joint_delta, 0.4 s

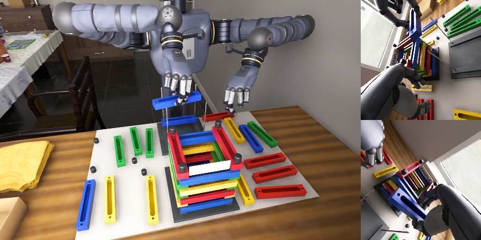R joints 117 33 -98 107 76 -80 58, 546 -101 251, 5 -20 -98, 97 23 0, 22, tips 15 28 125, 24 65 126, 6 65 126, -10 42 56, -22 41 51. L joints 105 45 -96 108 87 -55 6, 544 100 187, 17 10 -98, -53 85 0, 35, tips 15 -22 124, 24 -72 126, 6 -72 125, -10 -41 66, -22 -39 59. Torso joints 646. Base. Camera 1057 -193 564, -78 15 -61, 20 98 0

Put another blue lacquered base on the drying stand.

R501410493506499410692486t503527490i498487496m499486494r500500500l500500500 L403449519345568565171499t500500500i500501500m500500500r500500500l500500499 B500500500
